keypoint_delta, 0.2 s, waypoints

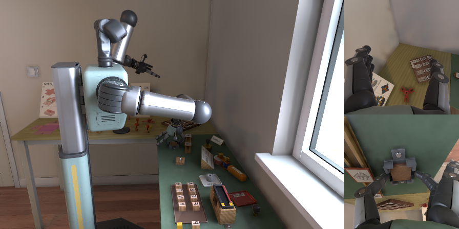R 22 604 1284, -5 94 33, -100 -3 -8, 58, tips 0 -39 145, 23 98 133, 0 37 147, -23 103 129. L -132 235 1701, 75 40 52, 47 23 -85, 126, tips 0 76 145, 23 -74 147, 0 -74 147, -23 -74 147. Base. Camera 627, 1 31 95, 100 -2 0

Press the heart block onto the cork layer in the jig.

R500487499495501500504501501t500500500i500504496m500500500r500499500 L500500500 B500500500
